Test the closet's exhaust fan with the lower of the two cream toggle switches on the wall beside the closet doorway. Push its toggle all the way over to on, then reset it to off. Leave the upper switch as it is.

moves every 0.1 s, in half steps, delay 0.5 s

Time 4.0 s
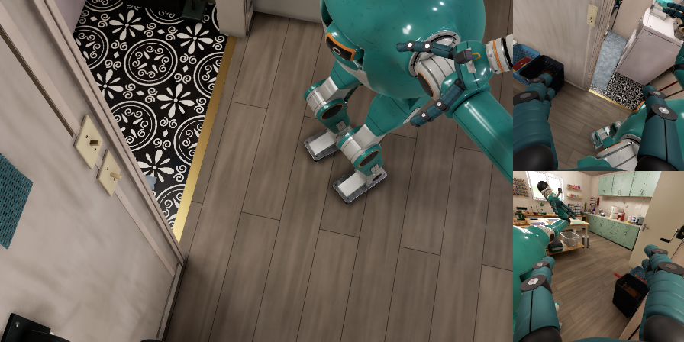C569 R457771468559507419421485441126t500425646i512574647m488574647e454829542 L570770400415553496485482597126t500575645i512426647m488426647e637795356

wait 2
Le483496492
Le474496486
Le474494488
Le476496490
Le479496491
Le479496491
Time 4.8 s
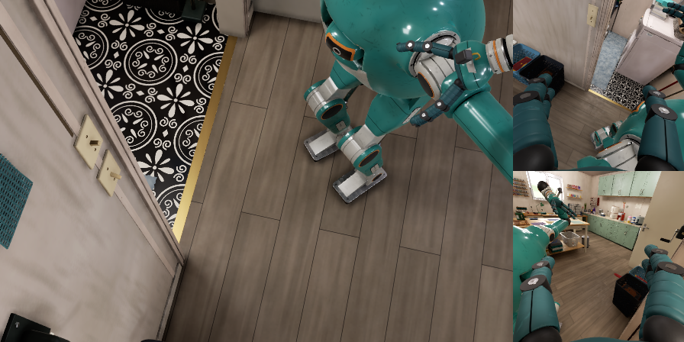C569 R457771468559507419421485441126t500425646i512574647m488574647e454829542 L570770400415553496485482597126t500575645i512426647m488426647e637795356

Le479494491
Le479494491
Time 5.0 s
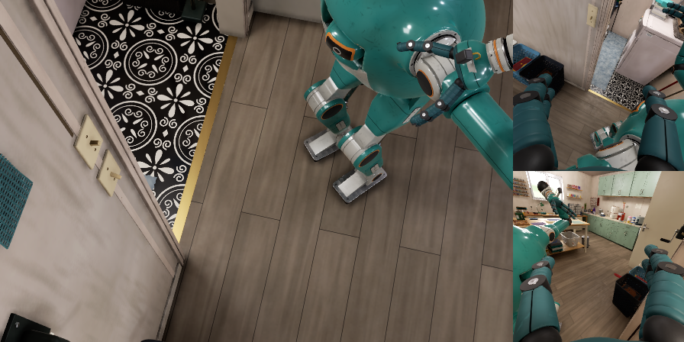C569 R457771468559507419421485441126t500425646i512574647m488574647e454828542 L570770400415552496485482597126t500575645i512426647m488426647e634795354

Le476496490
Le477494492
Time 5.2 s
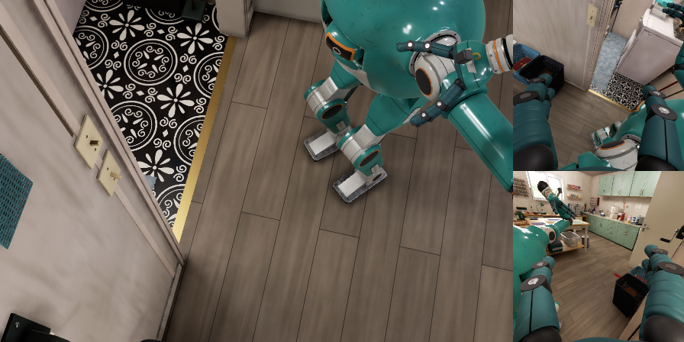C569 R457771468559507419421485441126t500425646i512574647m488574647e454828542 L570770400415552496485482597126t500575645i512426647m488426647e631794353

Le477494492
Le477494492
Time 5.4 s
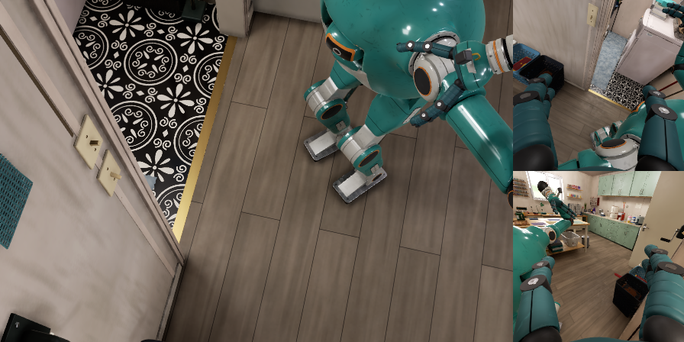C569 R457771468559507419421485441126t500425646i512574647m488574647e454829542 L570770400415553496485482597126t500575645i512426647m488426647e629794352

Le476490494
L498500501e473492493
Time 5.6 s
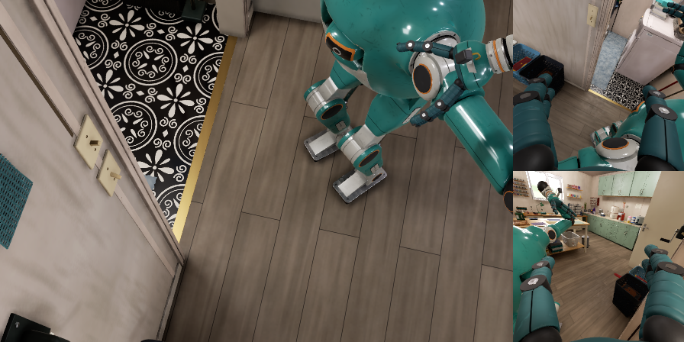C569 R457771468559507419421485441126t500425646i512574647m488574647e454828542 L570770400415553496484482597126t500575645i512426647m488426647e627794351

L493500498e478496494
L483500490e484504494
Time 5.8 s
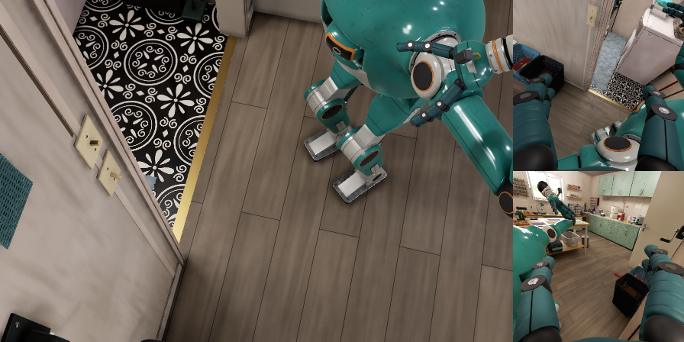C569 R457771468559507419421485441126t500425646i512574647m488574647e454828542 L570770400415553496484482597126t500575645i512426647m488426647e624793350

L466500482498500501500
L445502474496498501500
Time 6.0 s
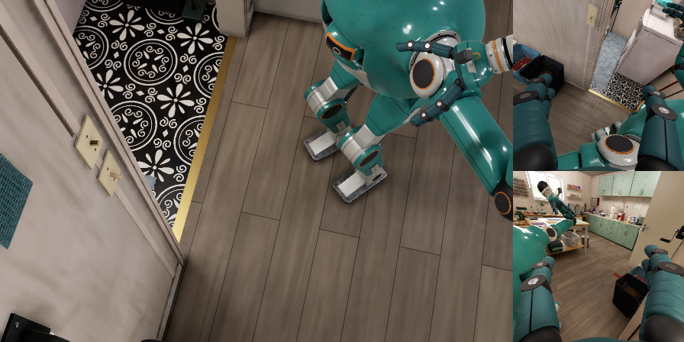C569 R457771468559507419421485441126t500425646i512574647m488574647e454828542 L570770400415553496484482597126t500575645i512426647m488426647e622792349

L426504464497496503500
L414506457497496503500
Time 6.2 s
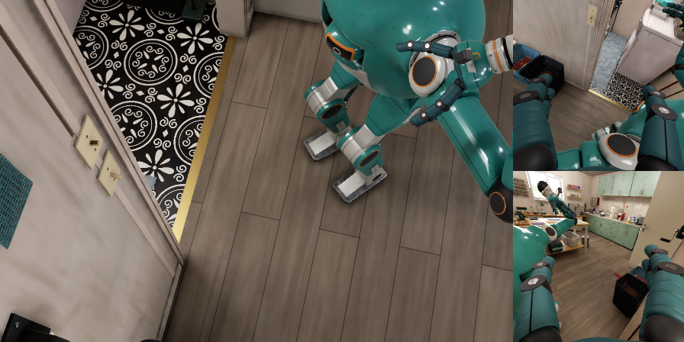C569 R457771468559507419421485441126t500425646i512574647m488574647e454829542 L570770400415553496484482597126t500575645i512426647m488426647e619791349

L409508454495496504500
L407510457495496504500
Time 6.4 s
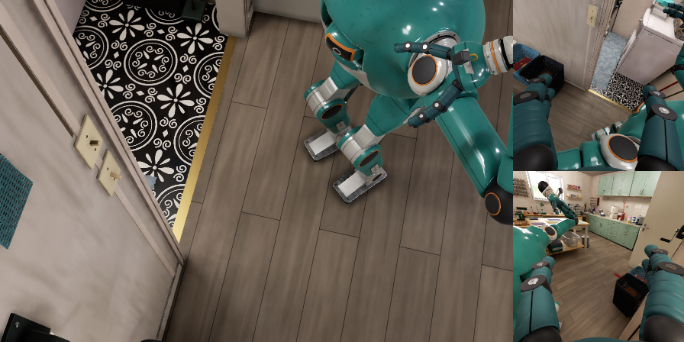C569 R457771468559507419421485441126t500425646i512574647m488574647e454828542 L569770399415553496484482597126t500575645i512426647m488426647e617792348

L406510459495496504500
L406512459
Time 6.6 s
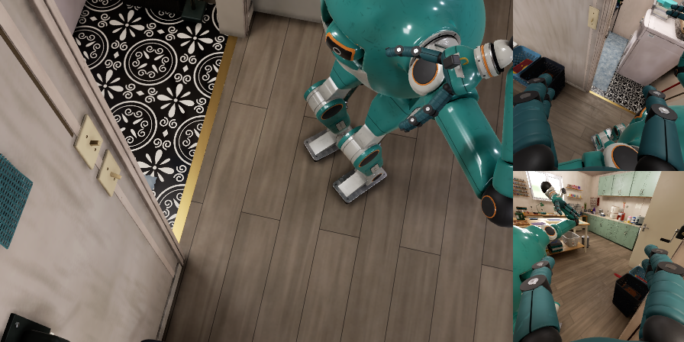C569 R457771468559507419421485441126t500425646i512574647m488574647e454828542 L563770396415552495484483597126t500575645i512426647m488426647e616793347

L408516459497496505500
L408518461495496505500
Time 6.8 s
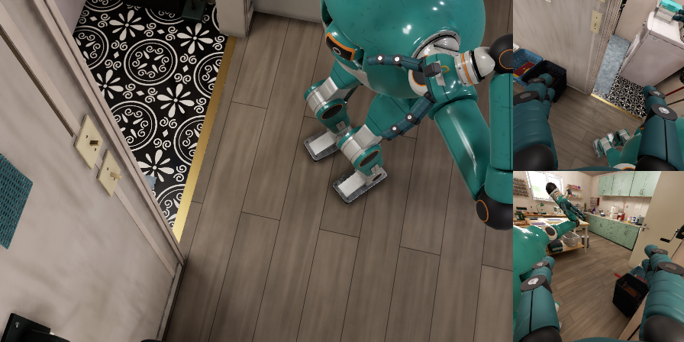C569 R457771468559507419421485441126t500425646i512574647m488574647e454828542 L554770392415552493482484597126t500575645i512426647m488426647e614796346

L411520464495496504500
L417520469495496504500
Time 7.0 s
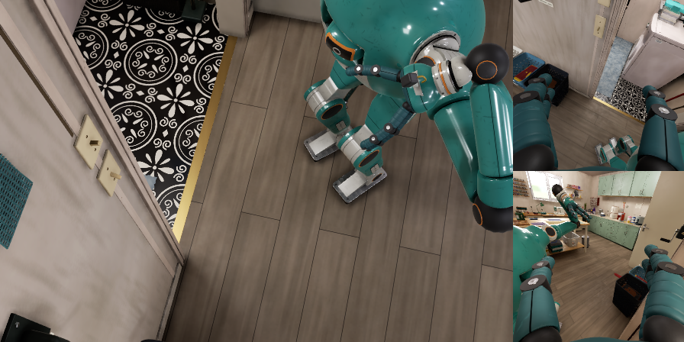C569 R457771468559507419421485441126t500425646i512574647m488574647e454828542 L544772387415551491481486597126t500575645i512426647m488426647e613798346

L422520472
L426520471497498505500e475480499
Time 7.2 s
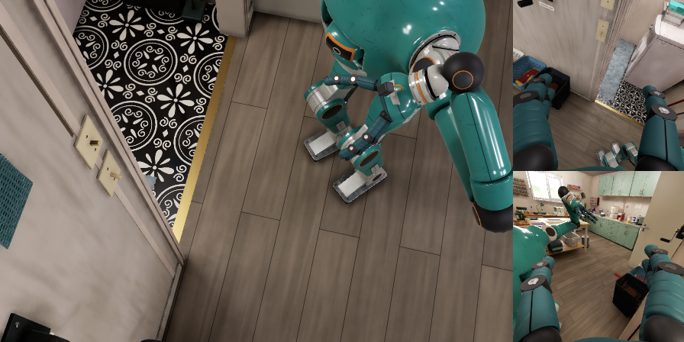C569 R457771468559507419421485441126t500425646i512574647m488574647e454828542 L536773383414551489480487597126t500575645i512426647m488426647e613797346

L424520471497496505500e437520480
L418526475497496503500e413538476
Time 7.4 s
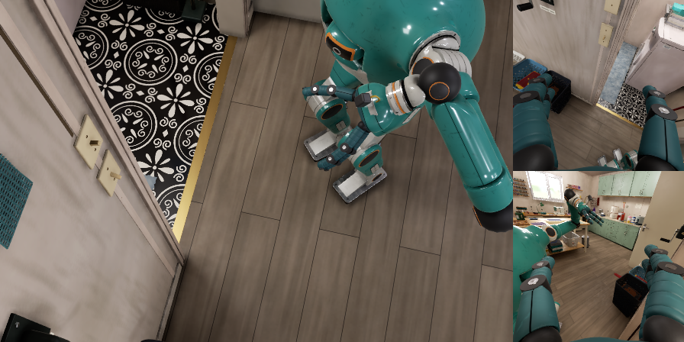C569 R457771468559507419421485441126t500425646i512574647m488574647e454828542 L523775377414549487479488597126t500575645i512426647m488426647e614796346

L414530474495496504500
L414534474495496504500
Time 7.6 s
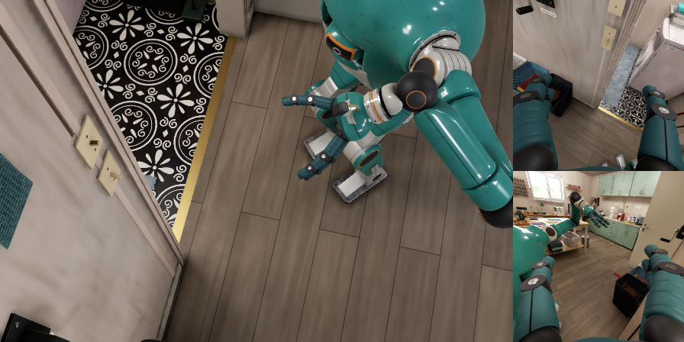C569 R457771468559507419421485441126t500425646i512574647m488574647e454828542 L514777374414549485477490597126t500575645i512426647m488426647e615792347

L415536476495496504500
L415538476495496504500
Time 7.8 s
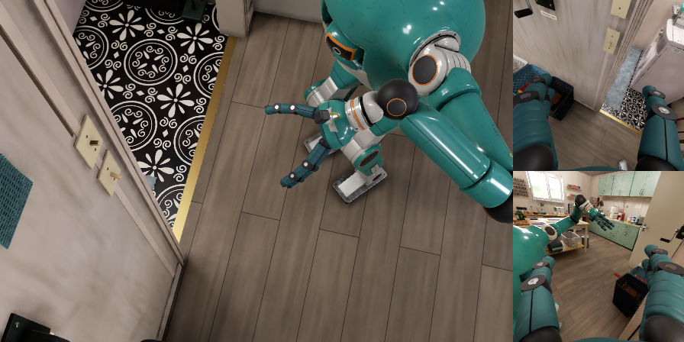C569 R457771469559507419421485441126t500425646i512574647m488574647e454828542 L506780370414548483476491597126t500575645i512426647m488426647e613788347

L415540476497496503500
L417542477497496503500
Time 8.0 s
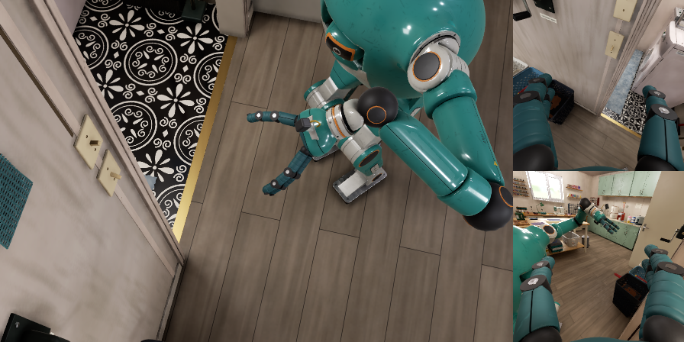C569 R457771468559507419421485441126t500425646i512574647m488574647e454828542 L497783367413547482475492597126t500575645i512426647m488426647e603793345

L418544479495496505500
L418548481495496505500e447526512
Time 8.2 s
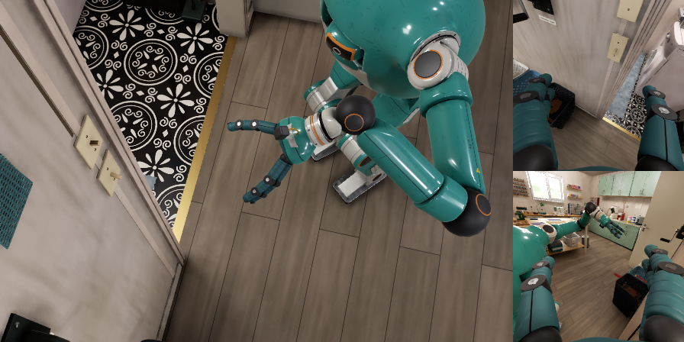C569 R457771468559507419421485441126t500425646i512574647m488574647e454828542 L488786364413546479474494596126t500575645i512426647m488426647e594797343

L419550483497496503500
L424548486497496503500
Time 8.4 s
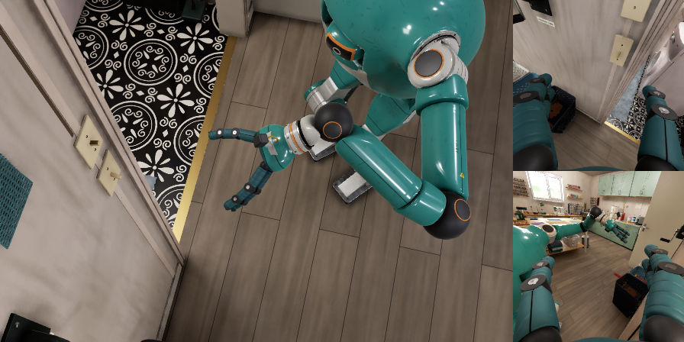C569 R457771468559507419421485441126t500425646i512574647m488574647e454828542 L479791362413544477473495596126t500575645i512426647m488426647e586801343

L430548488497496503500
L443540489497496503500
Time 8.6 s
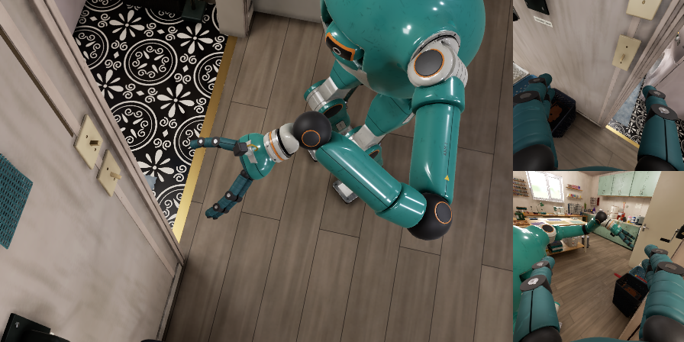C569 R457771468559507419421485441126t500425646i512574647m488574647e454828542 L469795359413544476471496596126t500575645i512426647m488426647e579805344

L458530491
L474518495
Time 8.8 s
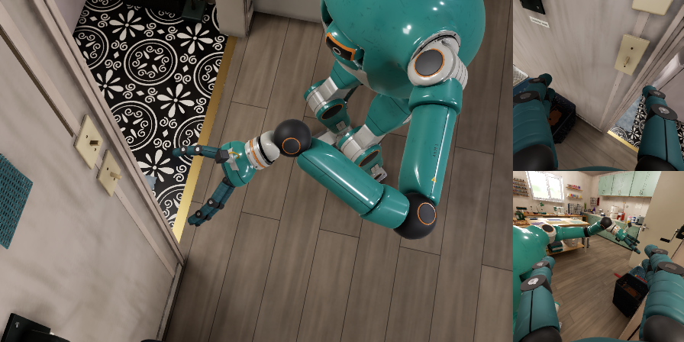C569 R457771468559507419421485441126t500425646i512574647m488574647e454829542 L460801357413542474470497595126t500575645i512426647m488426647e573808346

L487510497
L496504499498500501500
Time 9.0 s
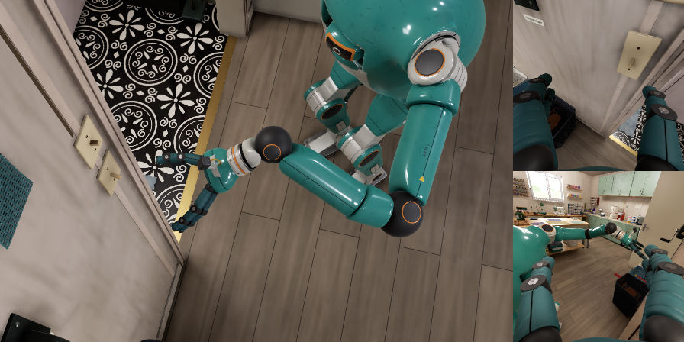C569 R457771468559507419421485441126t500425646i512574647m488574647e454828542 L452806355413541472469498595126t500575645i512426647m488426647e567811348

L500502500
hold
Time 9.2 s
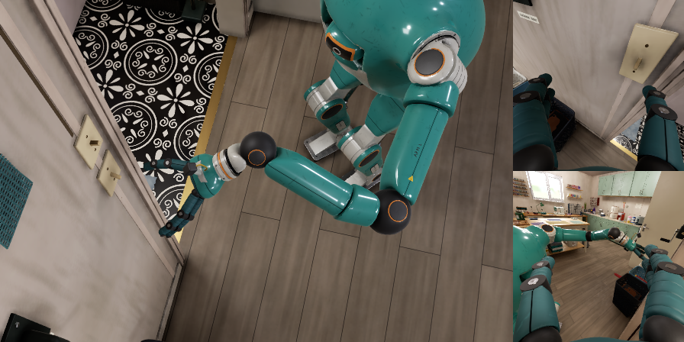C569 R457771468559507419421485441126t500425646i512574647m488574647e454828542 L445810354413540470467499594126t500575645i512426647m488426647e562814350

hold
hold
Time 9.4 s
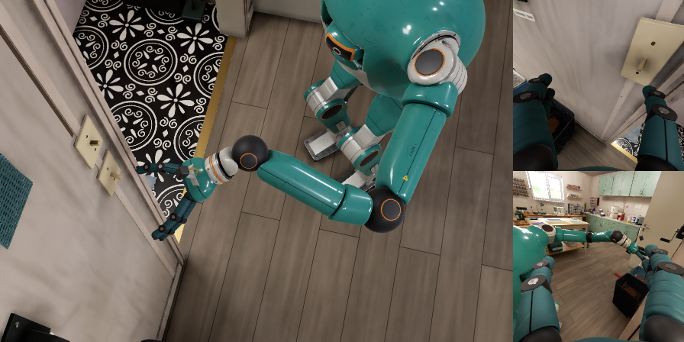C569 R457771468559507419421485441126t500425646i512574647m488574647e454828542 L442813353413539470467500594126t500575645i512426647m488426647e560816351

L484514488
L469526477502498499500
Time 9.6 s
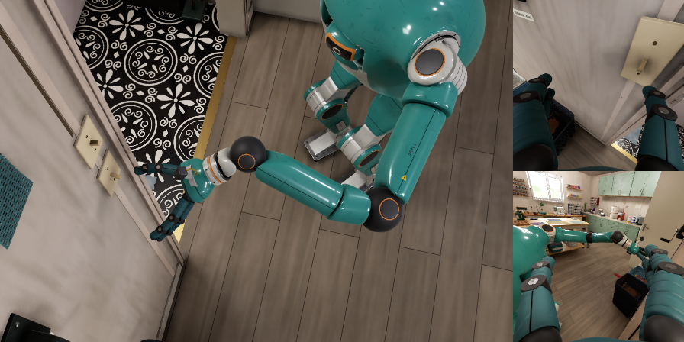C569 R457771468559507419421485441126t500425646i512574647m488574647e454828542 L441813353413539470467500594126t500575645i512426647m488426647e560816351

L461524479
L463512487
L472502495
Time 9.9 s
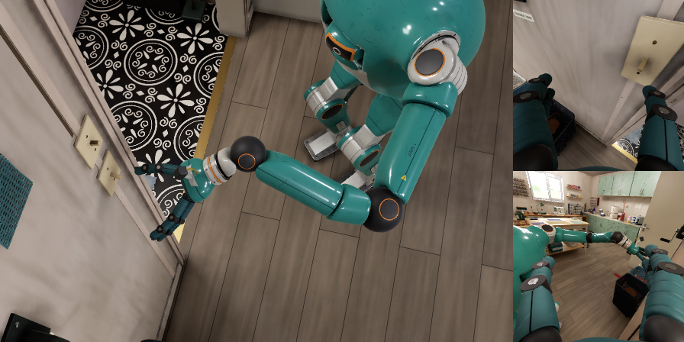C569 R457771468559507419421485441126t500425646i512574647m488574647e454828542 L441813353413539469467500594126t500575645i512426647m488426647e560816351

L479496499
L490486501
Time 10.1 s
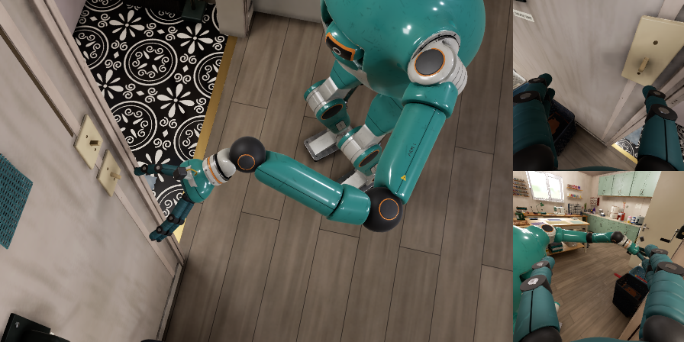C569 R457771468559507419421485441126t500425646i512574647m488574647e454828542 L440814352413539469467500594126t500575645i512426647m488426647e559816352

L496478501
L502474499
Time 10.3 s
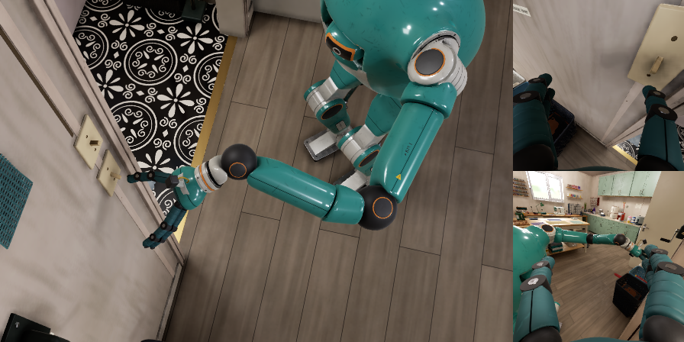C569 R457771468559507419421485441126t500425646i512574647m488574647e454829542 L436817349414540469466500594126t500575645i512426647m488426647e556817353

L502474499
L502468499
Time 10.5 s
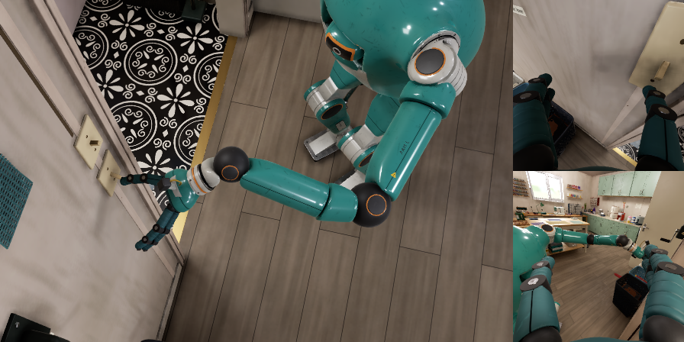C569 R457771468559507419421485441126t500425646i512574647m488574647e454829542 L433818349414540469466500594126t500575645i512426647m488426647e553817355

L500472500
hold
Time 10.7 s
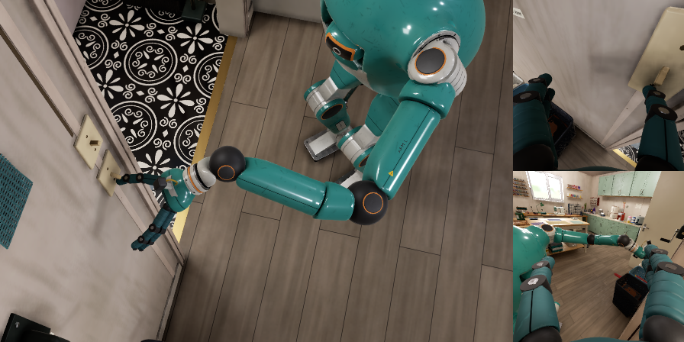C569 R457771468559507419421485441126t500425646i512574647m488574647e454829542 L431817349414540469466500594126t500575645i512426647m488426647e552816355

L500494500
L500494500
